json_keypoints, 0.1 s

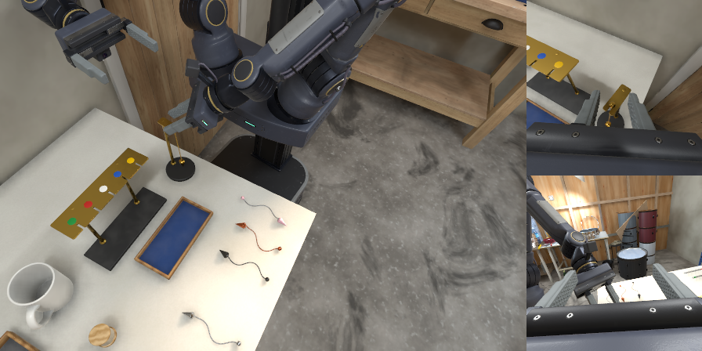R 445 -57 1145, 3 100 -7, 100 -4 -3, 110. L 422 5 1000, 42 -67 -62, -85 -53 0, 41. Camera 738 402 1527, -50 -24 -83, -55 83 9
{"right": {"points": [441.0, -176.3, 1153.0, 380.1, -54.3, 1146.9, 509.9, -58.9, 1142.5]}, "left": {"points": [371.9, 84.9, 1073.8, 396.1, -11.3, 999.7, 447.6, 20.6, 999.9]}}

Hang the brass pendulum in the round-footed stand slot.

{"right": {"points": [440.7, -176.1, 1153.2, 379.8, -54.2, 1147.0, 509.6, -58.8, 1142.7]}, "left": {"points": [364.6, 96.8, 1090.2, 381.5, -3.8, 1016.1, 447.5, 37.1, 1016.2]}}
